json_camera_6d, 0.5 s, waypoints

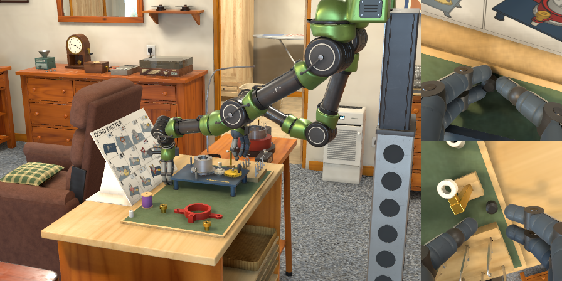R 123 62 2394, 4 95 31, 57 -28 77, 28, tips 0 -23 146, 12 21 147, -12 21 146. L -164 156 2239, 1 97 24, 16 -23 96, 6, tips 0 12 145, 12 -9 147, -12 -13 147. Base. Camera 795, -1 -96 -28
{"right": {"position": [0.123, 0.062, 2.394], "rotation": [-0.822, -0.145, 0.550, 0.568, -0.279, 0.775], "gripper": 0.028, "thumb": [0.000, -0.023, 0.146], "index": [0.012, 0.021, 0.147], "middle": [-0.012, 0.021, 0.146]}, "left": {"position": [-0.164, 0.156, 2.239], "rotation": [-0.986, -0.031, 0.161, 0.164, -0.233, 0.959], "gripper": 0.006, "thumb": [0.000, 0.012, 0.145], "index": [0.012, -0.009, 0.147], "middle": [-0.012, -0.013, 0.147]}, "base": [0.000, 0.000, 0.000]}

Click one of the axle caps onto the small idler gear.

{"right": {"position": [0.123, 0.062, 2.394], "rotation": [-0.822, -0.146, 0.550, 0.568, -0.279, 0.775], "gripper": 0.028, "thumb": [0.000, -0.023, 0.145], "index": [0.012, 0.021, 0.147], "middle": [-0.012, 0.022, 0.146]}, "left": {"position": [-0.164, 0.156, 2.239], "rotation": [-0.987, -0.031, 0.161, 0.164, -0.233, 0.959], "gripper": 0.000, "thumb": [0.000, 0.008, 0.143], "index": [0.012, -0.007, 0.146], "middle": [-0.012, -0.009, 0.146]}, "base": [0.000, 0.000, 0.000]}
